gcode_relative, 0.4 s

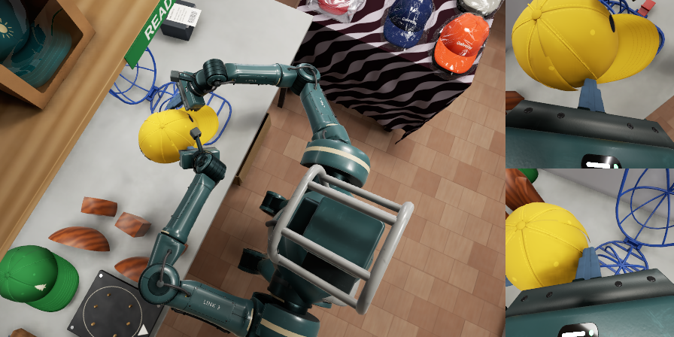R 586 -242 158, 61 46 -64, 65 -75 8, 0. L 471 -131 143, 57 -29 -77, -77 -52 -37, 0. Base. Camera 188 68 1108, 8 -22 -97, -93 -37 1

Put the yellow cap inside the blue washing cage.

T1 G91 G1 X-11.8 Y-49.2 Z9.4 A-0.3 B-0.3 C-16.7 S0.0
T2 G91 G1 X24.5 Y-23.4 Z9.6 A-0.2 B0.0 C-16.3 S0.4
